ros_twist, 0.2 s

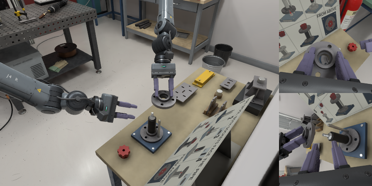R 435 -54 172, 52 75 -41, 26 -59 -76, 30. L 482 82 200, 53 -57 -63, -73 -68 -1, 47. Base. Camera 807 -398 689, -53 55 -64, 73 68 -1

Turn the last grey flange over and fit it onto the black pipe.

right_twist: {linear: {x: -0.017, y: -0.045, z: 0.038}, angular: {x: 1.23, y: 0.57, z: 0.08}}
right_gripper: {position: 0.030}
left_twist: {linear: {x: -0.097, y: -0.132, z: 0.055}, angular: {x: -0.03, y: -0.03, z: -0.56}}
left_gripper: {position: 0.037}
cmd_vel: {linear: {x: 0.000, y: 0.000}, angular: {z: 0.00}}
